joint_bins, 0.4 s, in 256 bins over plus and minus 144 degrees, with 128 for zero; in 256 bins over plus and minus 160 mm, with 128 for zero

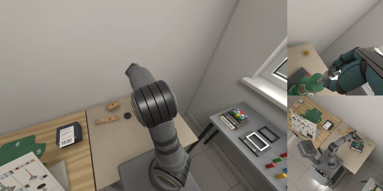R joints -37 17 -44 107 -31 49 89, 485 -112 237, 4 -1 -100, 28 -96 2, 18, tips 13 23 104, 19 54 105, 3 53 105. Torso joints 579. Base. Camera 12 127 750, 62 -27 -74, -40 -92 0

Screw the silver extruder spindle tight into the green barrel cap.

136 145 128 106 145 154 146 10 130 128 128 128 128 128 128 128 128 128 128 128 128
